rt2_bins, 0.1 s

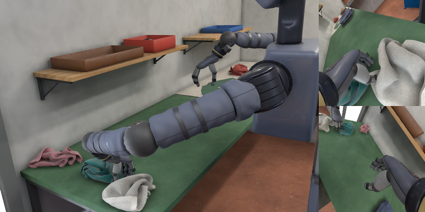R 449 -270 283, 0 0 -100, 87 50 0, 52, tips 15 13 125, 21 81 126, 4 80 125, -12 81 122, -27 83 110. L 556 240 16, 0 0 -100, 20 98 1, 37, tips 15 -20 125, 21 -73 125, 4 -73 125, -12 -74 122, -27 -76 109. Base. Camera -128 993 647, 53 -79 -32, -84 -54 -5

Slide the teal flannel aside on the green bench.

0 128 128 128 128 128 128 117 128 128 128 128 128 128 128 128 128 128 128 128 128 128 128 128 128 128 128 128 128 156 128 128 128 128 128 128 128 128 128 128 128 128 128 128 128 128 128 128
